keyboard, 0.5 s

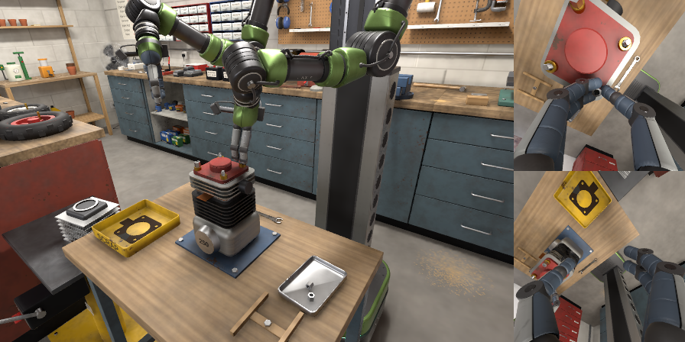R -282 164 834, 0 100 0, -28 0 96, 70, tips 0 -45 145, 12 43 147, -12 43 146. L -49 292 690, -16 99 3, 20 0 98, 1, tips 0 10 145, 12 -5 146, -12 -12 146. Base. Camera 549, -2 44 90, 100 4 0

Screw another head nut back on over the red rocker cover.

L> a3 q37 l3 z19 thumb 0 10 0 index 0 -15 0 middle 0 -8 0
